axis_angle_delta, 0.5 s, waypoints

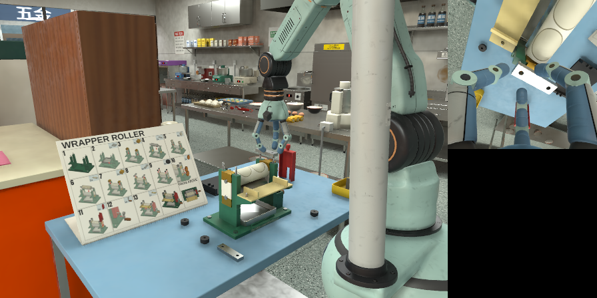R 391 -86 221, -1 0 -100, 100 1 -1, 41, tips 0 -29 146, 24 14 146, -25 13 146. Base. Camera -285 672 501, 74 -61 -27, -64 -77 0

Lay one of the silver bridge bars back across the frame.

position: 0.0 0.3 -0.6; rotation: 0.12 -0.07 -0.99 3.5; gripper: 4.6; thumb: 0.0 -0.1 0.0; index: 0.3 0.2 0.0; middle: -0.3 0.2 0.0
base: -0.1 0.0 0.0
